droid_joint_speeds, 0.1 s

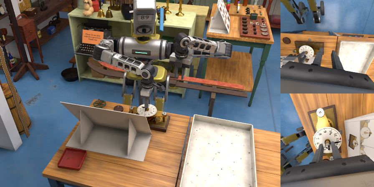R joints 109 -4 -102 74 -68 82 -10, 423 93 132, 0 0 -100, 100 -9 0, 26. L joints 125 61 -89 115 120 -111 45, 330 250 273, 0 0 -100, 26 96 0, 28. Torso joints 304. Base. Camera 1556 278 1049, -79 -16 -59, -19 98 0

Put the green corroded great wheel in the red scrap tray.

[0.07, 0.02, 0.05, 0.01, 0.05, 0.07, 0.01, 0.77, 0.00, 0.00, 0.00, 0.00, 0.00, 0.00, 0.00, 0.75, 0.000, 0.000, 0.000, 0.00]
